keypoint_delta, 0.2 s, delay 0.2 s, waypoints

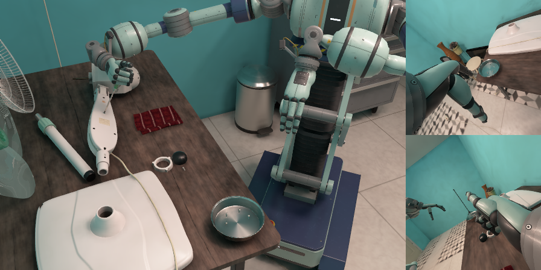R -208 762 1206, 93 32 -17, -11 -19 -98, 0, tips 68 94 80, 22 39 60, 5 38 58, -12 34 51. L 241 729 960, 0 100 0, 37 0 93, 96, tips 15 12 123, 21 -106 124, 4 -106 125, -13 -107 122. Camera 982, 0 64 77, 100 0 0

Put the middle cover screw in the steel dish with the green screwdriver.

R498491500501496501501496501t495503500i500505497m500506495r499505496 L499501499500500500500500500
